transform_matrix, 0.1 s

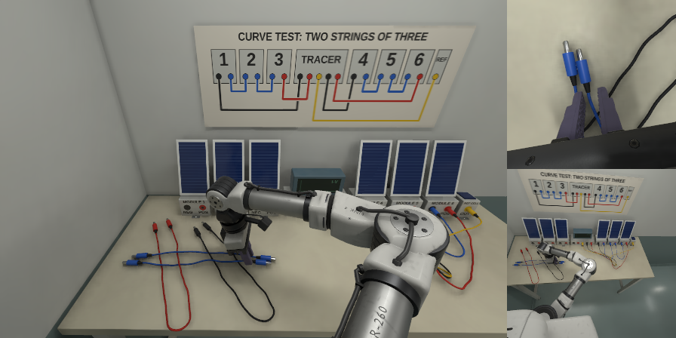R 684 14 33, -3 -26 -97, -99 11 0, 18. Base. Head 0 30. Camera 260 0 563, 87 0 -50, 0 -100 0
matrix: -0.103 -0.994 -0.030 0.684 -0.961 0.107 -0.256 0.014 0.258 0.002 -0.966 0.033; gripper: 0.018
base: 0.000 0.000 0.000
head: 0.000 0.523

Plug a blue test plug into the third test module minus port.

matrix: -0.103 -0.994 -0.030 0.684 -0.961 0.108 -0.255 0.014 0.257 0.003 -0.966 0.020
head: 0.002 0.524
